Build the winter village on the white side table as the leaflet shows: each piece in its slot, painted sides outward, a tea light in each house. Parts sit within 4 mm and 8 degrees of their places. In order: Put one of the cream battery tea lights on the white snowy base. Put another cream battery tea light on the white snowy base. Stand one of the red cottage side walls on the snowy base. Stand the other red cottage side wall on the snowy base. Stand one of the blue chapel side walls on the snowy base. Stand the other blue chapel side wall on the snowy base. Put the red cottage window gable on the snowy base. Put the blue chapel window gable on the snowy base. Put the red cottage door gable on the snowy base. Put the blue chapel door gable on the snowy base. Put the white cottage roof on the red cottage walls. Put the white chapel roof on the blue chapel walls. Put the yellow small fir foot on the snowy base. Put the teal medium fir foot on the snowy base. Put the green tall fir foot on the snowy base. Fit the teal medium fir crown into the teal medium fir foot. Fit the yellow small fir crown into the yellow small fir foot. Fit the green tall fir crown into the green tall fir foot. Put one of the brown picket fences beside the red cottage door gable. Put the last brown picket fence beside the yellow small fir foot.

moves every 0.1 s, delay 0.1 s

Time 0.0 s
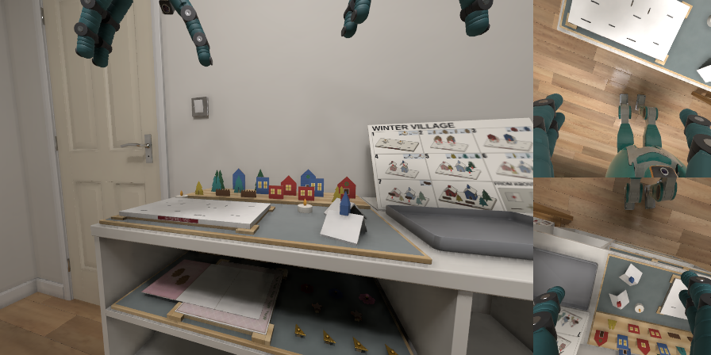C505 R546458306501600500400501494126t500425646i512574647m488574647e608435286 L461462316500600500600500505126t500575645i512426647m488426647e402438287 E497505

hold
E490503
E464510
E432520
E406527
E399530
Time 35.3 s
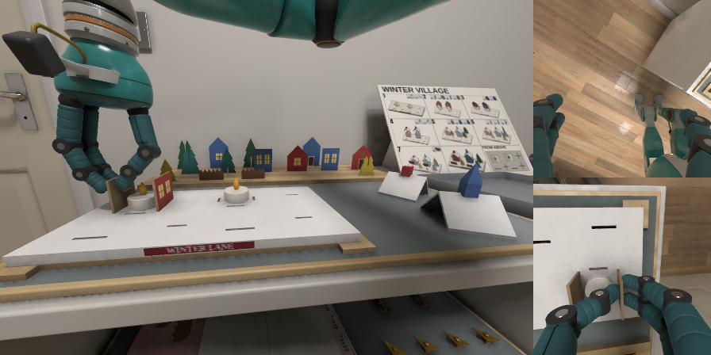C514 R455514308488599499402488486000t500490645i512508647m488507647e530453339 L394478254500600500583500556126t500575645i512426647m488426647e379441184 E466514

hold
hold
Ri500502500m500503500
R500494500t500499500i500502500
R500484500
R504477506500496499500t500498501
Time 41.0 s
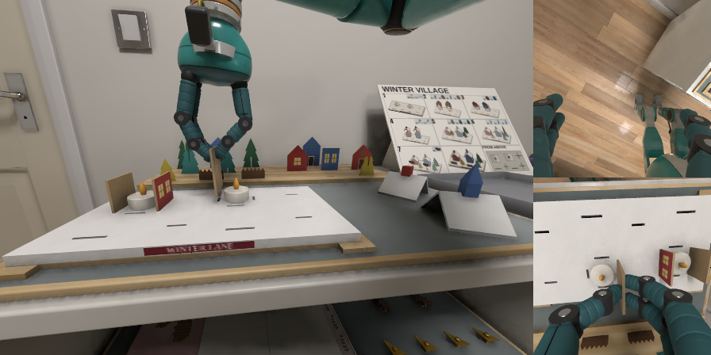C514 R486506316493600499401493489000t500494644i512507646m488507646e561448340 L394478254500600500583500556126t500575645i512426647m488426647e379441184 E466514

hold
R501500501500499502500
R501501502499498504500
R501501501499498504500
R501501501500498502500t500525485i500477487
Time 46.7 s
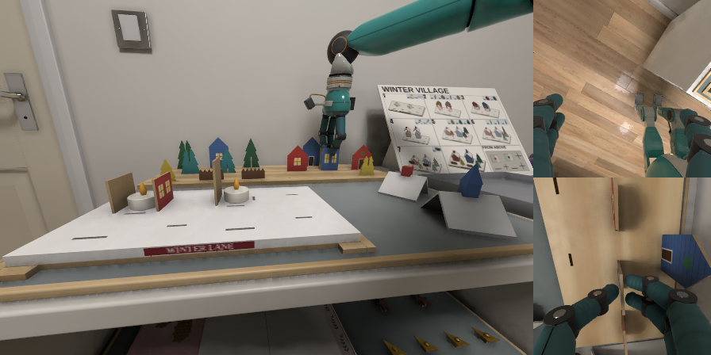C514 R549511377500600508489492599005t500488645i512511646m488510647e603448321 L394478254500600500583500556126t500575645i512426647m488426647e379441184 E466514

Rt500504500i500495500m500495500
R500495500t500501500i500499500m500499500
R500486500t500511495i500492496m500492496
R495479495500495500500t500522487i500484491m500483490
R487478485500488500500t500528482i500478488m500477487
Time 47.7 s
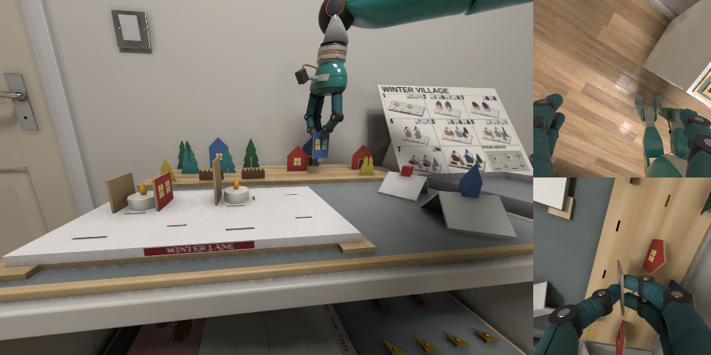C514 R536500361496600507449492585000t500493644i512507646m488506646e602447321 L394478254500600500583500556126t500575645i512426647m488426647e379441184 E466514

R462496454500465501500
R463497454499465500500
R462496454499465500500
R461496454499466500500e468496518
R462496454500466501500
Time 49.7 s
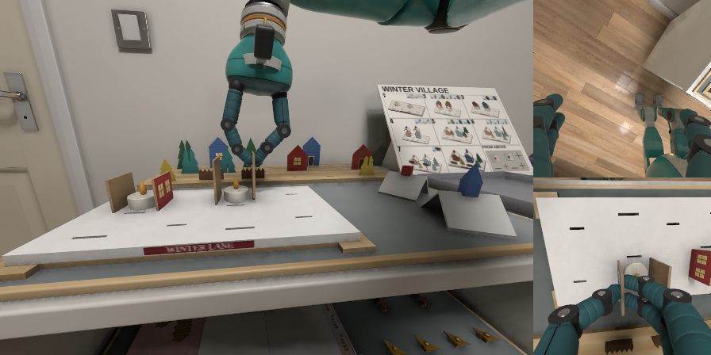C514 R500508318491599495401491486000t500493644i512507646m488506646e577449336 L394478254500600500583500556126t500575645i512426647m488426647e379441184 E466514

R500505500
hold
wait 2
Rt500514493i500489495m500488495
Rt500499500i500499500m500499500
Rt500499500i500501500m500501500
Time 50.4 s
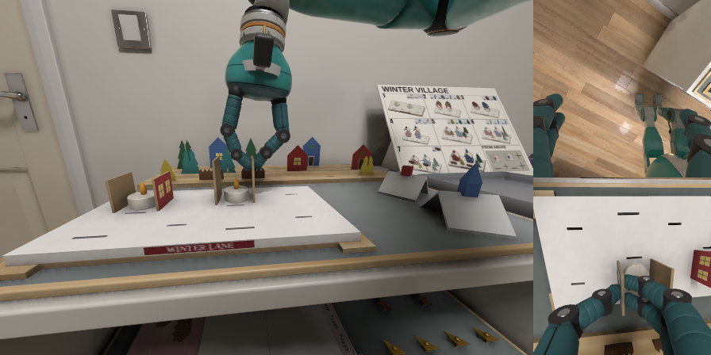C514 R499510318491599495401491487000t500493644i512507646m488506646e577449336 L394478254500600500583500556126t500575645i512426647m488426647e379441184 E466514

Rt500498500i500503500m500503500
Rt500497500i500504500m500504500
R500501500t500495500i500505500m500506500
Rt500495500i500505500
Rm500504500
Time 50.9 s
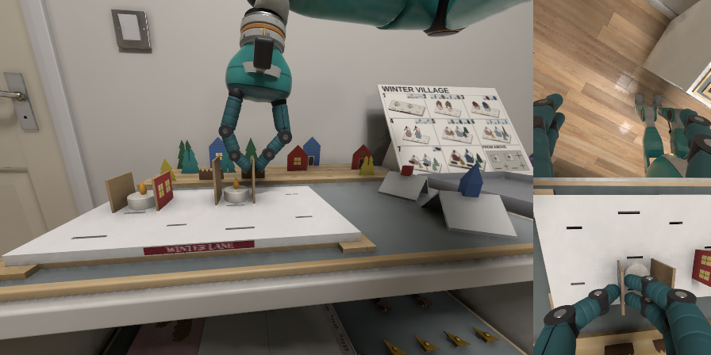C514 R499510318491599495401491487005t500488645i512511646m488510646e577449336 L394478254500600500583500556126t500575645i512426647m488426647e379441184 E466514

hold
Rt500499501
R500495500
R500485500
R502477505500496500500
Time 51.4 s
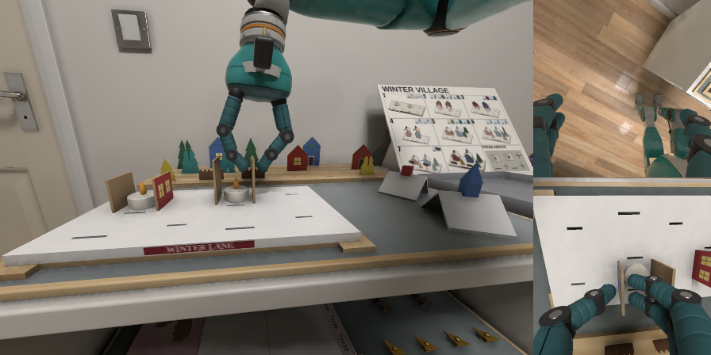C514 R499510318491599495401491487013t500484645i512514646m488514647e577449336 L394478254500600500583500556126t500575645i512426647m488426647e379441184 E466514

R506475512500491500500e507491495
R511481523501482500500e511494494
R516492536501473500500e514500494
R520501544501467499500e515505495
R520503545501465500500e512505496
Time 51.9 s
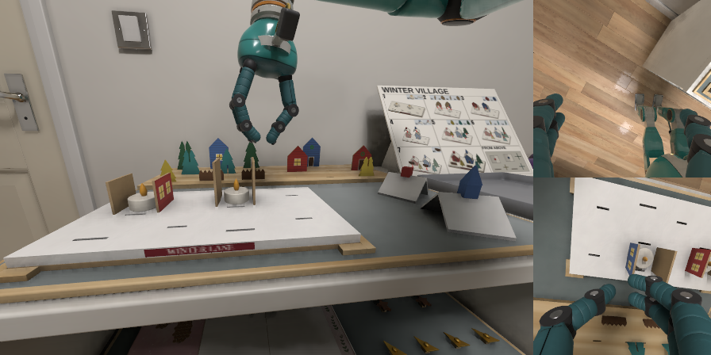C514 R504500328493600494408491461013t500484646i512515646m488514647e582447334 L394479254500600500583500556126t500575645i512426647m488426647e379441184 E466514

R520502544502465500500e509504497
R521502544502465500500e506503498
R520503545502464500500
R520502545502464501500
R520502544502465501500
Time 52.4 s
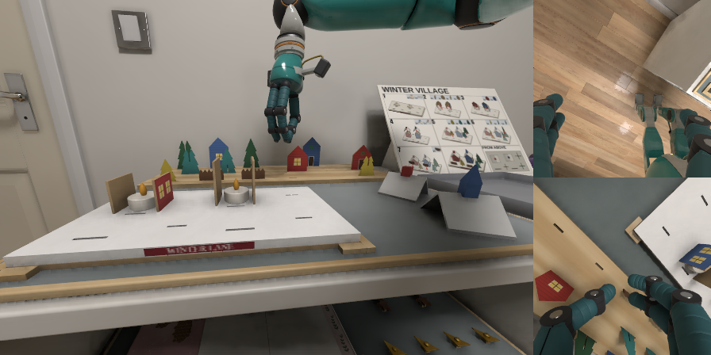C514 R516501352497600492451491413013t500484646i512515646m488514647e586449332 L394478254500600500583500556126t500575645i512426647m488426647e379441184 E466514

R520502543502466501500
R517502537501470500500
R512502528501477500500
R507502516501486500500
R503500506501494500500
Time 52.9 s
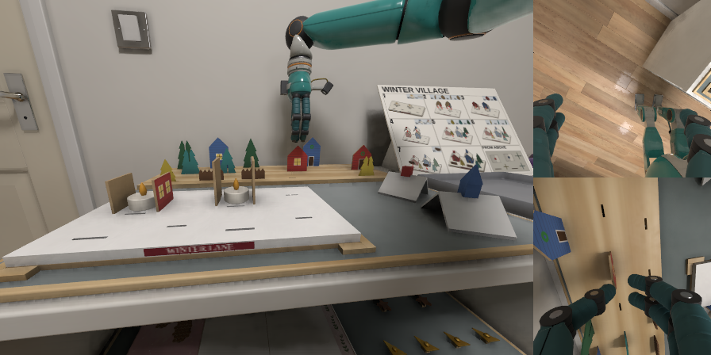C514 R526502374501600492508492401013t500484646i512515646m488514647e584452334 L394478254500600500583500556126t500575645i512426647m488426647e379441184 E466514

hold
hold
hold
R499509500
R499517499
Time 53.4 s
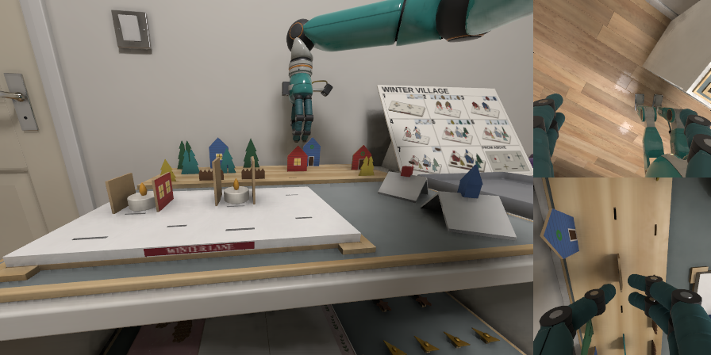C514 R526502375501600492511492401013t500484646i512515646m488514647e584452334 L394478254500600500583500556126t500575645i512426647m488426647e379441184 E466514

R500520499e501502500
R500518500
R500510500
hold
hold
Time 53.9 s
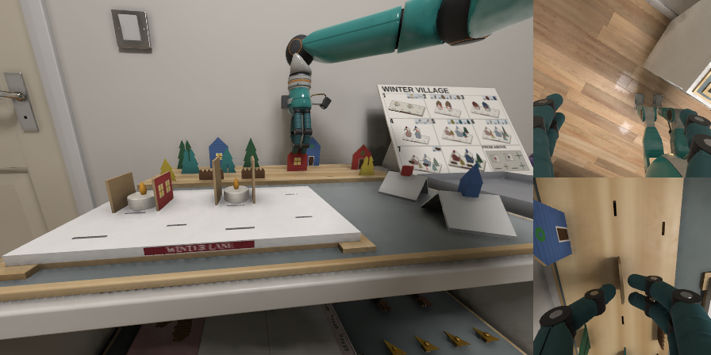C514 R526510375501600492511492401013t500484646i512515646m488514647e584454334 L394478254500600500583500556126t500575645i512426647m488426647e379441184 E466514

hold
Rt500506500i500496500m500495500
hold
Rt500506500i500496500m500495500
Rt500506500i500496500m500495500
Rt500505500i500496500m500495500
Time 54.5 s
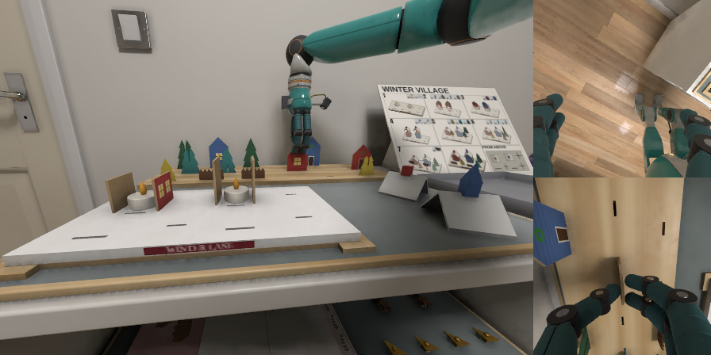C514 R526510375501600492511492401003t500490646i512511646m488510647e584454334 L394478254500600500583500556126t500575645i512426647m488426647e379441184 E466514

Rt500502500i500496500m500498500
R500495500t500502499i500499500m500498499
R500486500t500513493i500492496m500490495
R496479497500505500500t500524486i500484492m500482491
R489478491500515500500t500530480i500478488m500477487
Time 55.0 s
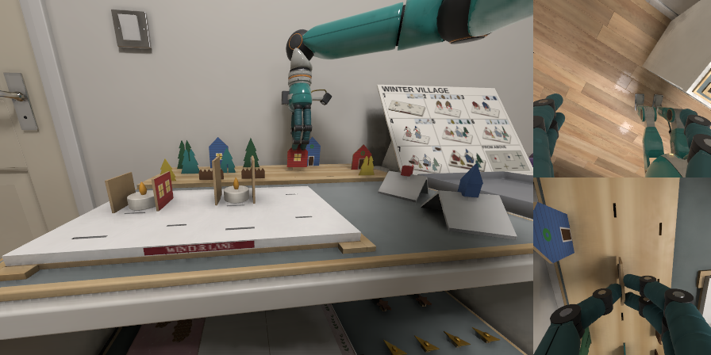C514 R526506374501600492510492401000t500493646i512509646m488508647e584453334 L394478254500600500583500556126t500575645i512426647m488426647e379441184 E466514

R482483484500524500500t500528481
R477491480500531500500t500527482
R475495479500535500500
R475496478499536500500m500477488e493496502
R475496478499536500500e491493502
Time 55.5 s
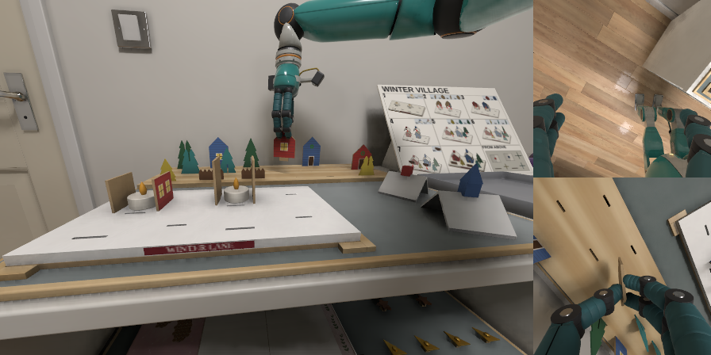C514 R515500365497600494459493409000t500494645i512508646m488507646e582451335 L394478254500600500583500556126t500575645i512426647m488426647e379441184 E466514

R475497478500536500500
R475497478500536501500
R474496477499536501500
R474496477499536500500
R475496478499536500500
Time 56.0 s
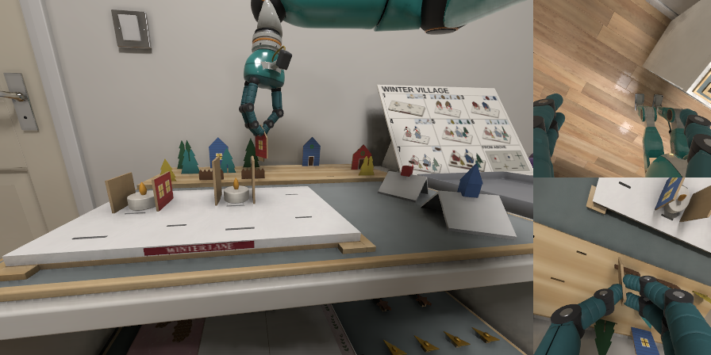C514 R500498353493600497411493455000t500494645i512508646m488507646e576449336 L394478254500600500583500556126t500575645i512426647m488426647e379441184 E466514

R475496478499536501500e483493503
R475497477499536501500
R474497477500536500500
R474497478500536500500
R475496478499536500500
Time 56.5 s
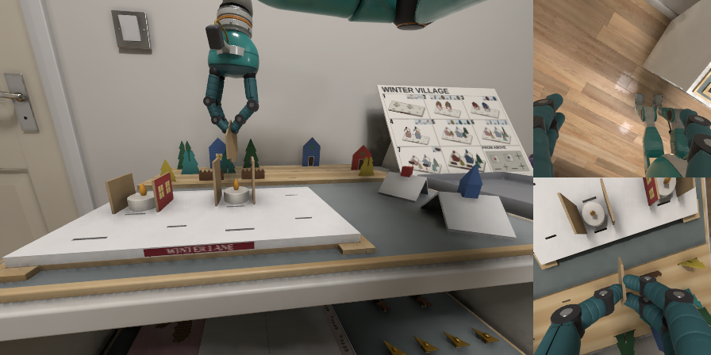C514 R486496341493600502402492520000t500494645i512508646m488507646e566446338 L394478254500600500583500556126t500575645i512426647m488426647e379441184 E466514

R475496478499536500500e472490500
R475496477499536500500
R474496477500536501500
R474497478500536500500t500526484i500478488
R474497478500536500500
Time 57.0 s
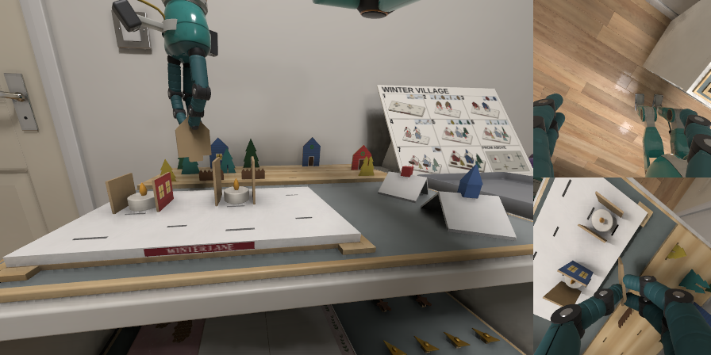C514 R472494329495600506437492577000t500494645i512508646m488507646e550442339 L394478254500600500583500556126t500575645i512426647m488426647e379441184 E466514

R475499478500535500500e467489492
R476502480500534501500
R482510485500526501500
R492521493499512500500
R499526498499503500500
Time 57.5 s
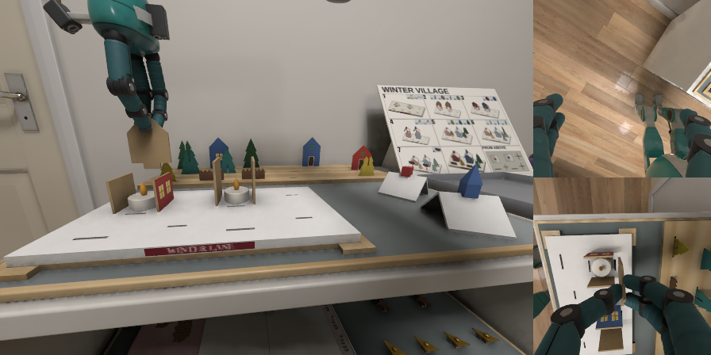C514 R461497319499600508488492599000t500494645i512508646m488507646e533438335 L394478254500600500583500556126t500575645i512426647m488426647e379441184 E466514

R501524500
R500516500
R500508500
hold
hold
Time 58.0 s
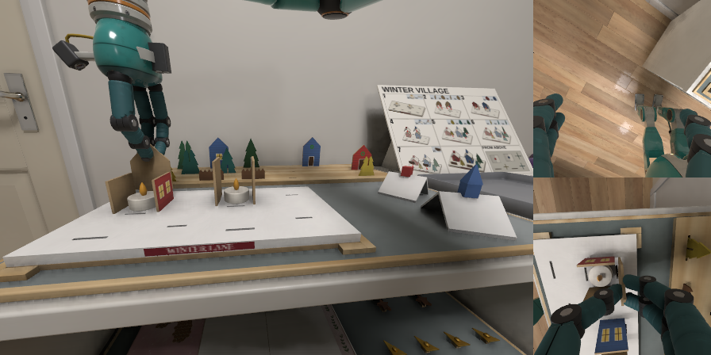C514 R461506319499600507489493599000t500494645i512508646m488507646e532443337 L394478254500600500583500556126t500575645i512426647m488426647e379441184 E466514

hold
R500500498501499500500
R501501496502498500500
R501501496502498500500
R500501498502498499500
R500502499
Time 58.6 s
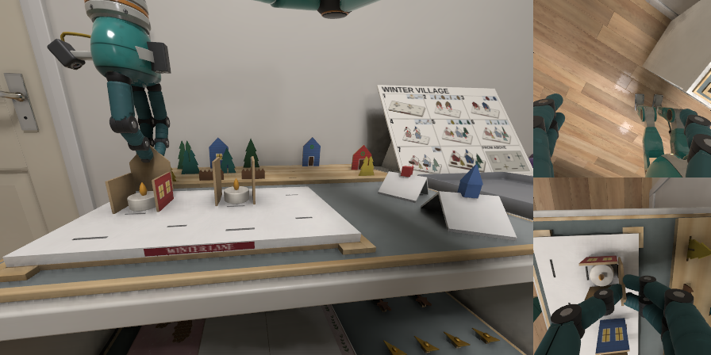C514 R461506318499600509487491599000t500494645i512508646m488507646e532443336 L394478254500600500583500556126t500575645i512426647m488426647e379441184 E466514

R500504500500500500500
R500505500
R500505500
R500505499
R500505499
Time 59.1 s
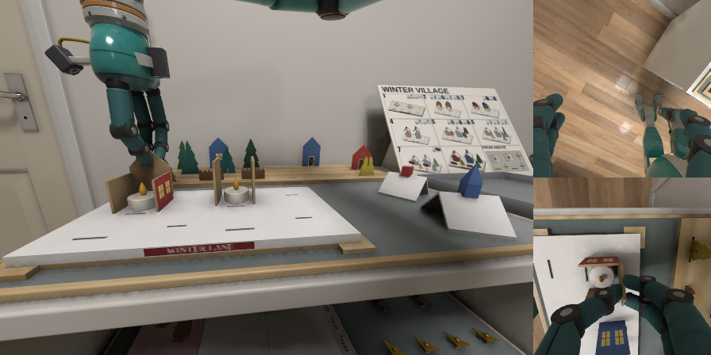C514 R461508318499599510486490598000t500494645i512508646m488507646e531444336 L394478254500600500583500556126t500575645i512426647m488426647e379441184 E466514

R500504500
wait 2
Rt500520489i500482491m500482491
Rt500507497i500494498m500494498
Rt500499500i500501500m500501500
Rt500498500i500502500m500502500
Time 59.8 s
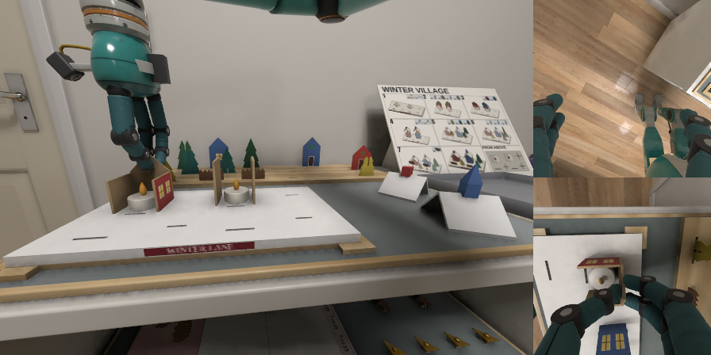C514 R461509317499599510486490598000t500493645i512509646m488508647e531444337 L394478254500600500583500556126t500575645i512426647m488426647e379441184 E466514

Rt500497500i500503500m500503500
Rt500496500i500504500m500504500
Rt500493500i500505500m500505500
Ri500503500
Rm500502500
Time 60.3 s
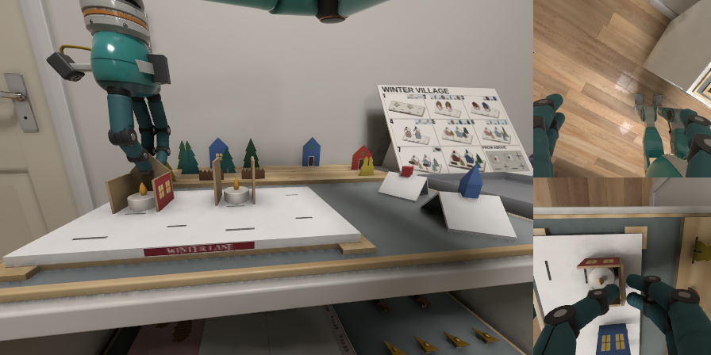C514 R461510318499599510486490598009t500487645i512514646m488513647e531444337 L394478254500600500583500556126t500575645i512426647m488426647e379441184 E466514

hold
R500498500
R500489500
R501479502e504487497
R502474513
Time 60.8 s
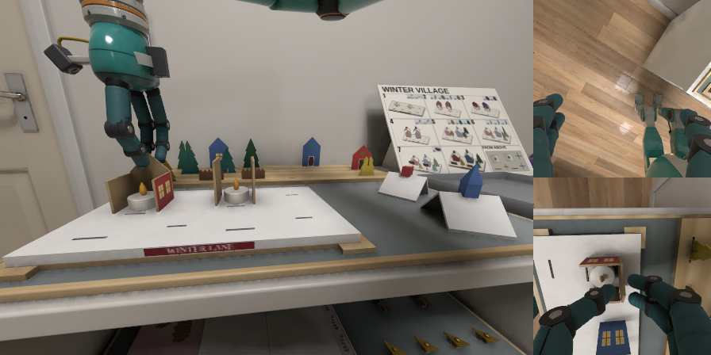C514 R461506317499599510485490598013t500484645i512514646m488514647e531444336 L394478254500600500583500556126t500575645i512426647m488426647e379441184 E466514

R503474527
R505483546499501500500
R507491561
R508496568500501500500
R507496569500501500500e506504502
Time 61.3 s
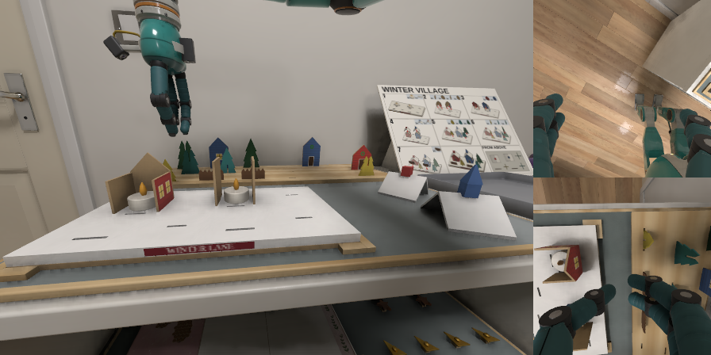C514 R464497340499600509487491599013t500484645i512514646m488514647e537441337 L394478254500600500583500556126t500575645i512426647m488426647e379441184 E466514

R507496569
R508496568501501500500
R508497564
R506497559500501500500
R504502543
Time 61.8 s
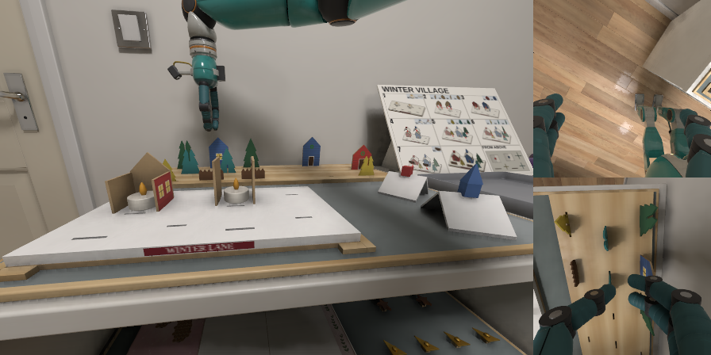C514 R468494376499600507488493599013t500484645i512514646m488514647e535445338 L394478254500600500583500556126t500575645i512426647m488426647e379441184 E466514

R502509525
R500508511
R500503504
hold
hold
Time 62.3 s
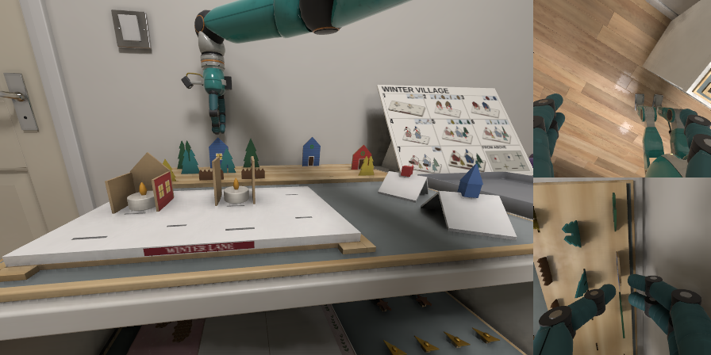C514 R469497386499600507489493599013t500484645i512514646m488514647e528448337 L394478254500600500583500556126t500575645i512426647m488426647e379441184 E466514

R499508499
R499517499
R499521500
R499518500
R500511500
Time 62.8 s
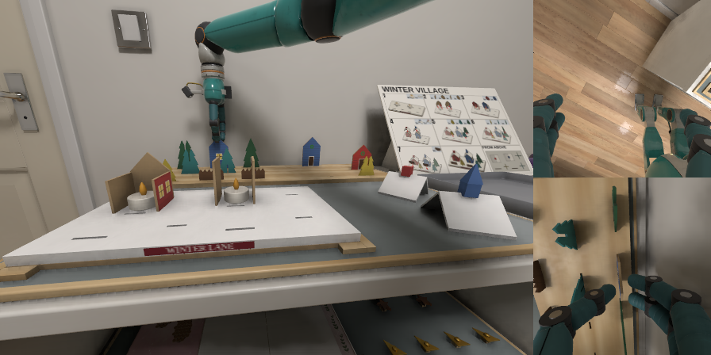C514 R469504386499600507489493599013t500484645i512514646m488514647e529451338 L394478254500600500583500556126t500575645i512426647m488426647e379441184 E466514

R500504500
R500500500e501496500
hold
hold
Rt500504500i500496500m500496500
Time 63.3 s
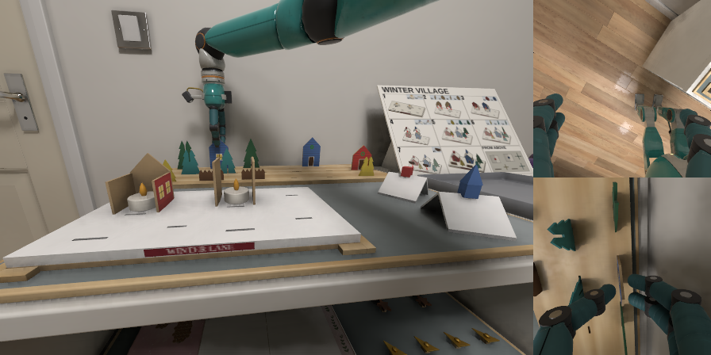C514 R469506386499600508489492599013t500484645i512514646m488514647e529452338 L394478254500600500583500556126t500575645i512426647m488426647e379441184 E466514

Rt500505500m500495500
Ri500496500m500495500
Rt500505500i500495500m500495500
Rt500505500i500495500m500495500
Rt500505500i500495500m500495500
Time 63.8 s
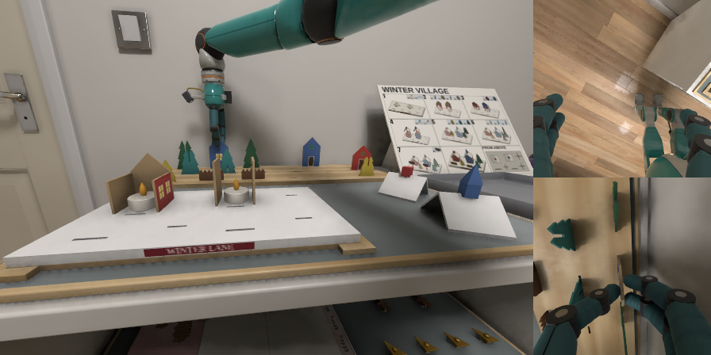C514 R469506386499600507489492599002t500490645i512509647m488509647e529452338 L394478254500600500583500556126t500575645i512426647m488426647e379441184 E466514

R500499500t500501500i500499500m500499500
R500490500t500511494i500492496m500491495
R500480500t500522487i500483491m500483490
R501470498500497500500t500528481i500478487m500477487
R502465495500493500500
